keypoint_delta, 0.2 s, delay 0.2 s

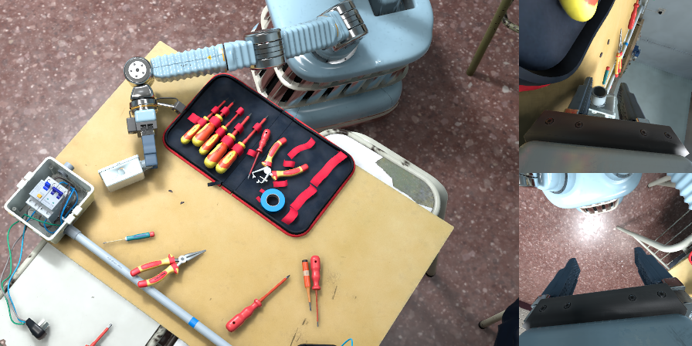R -21 1563 1310, 0 100 0, 26 0 -97, 94. L -238 1704 731, 15 27 -95, 12 -96 -26, 44. Camera 2510, 1 92 38, 100 -1 0

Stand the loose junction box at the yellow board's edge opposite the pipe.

R500500500500500500500500500 L500500500499510504501491499
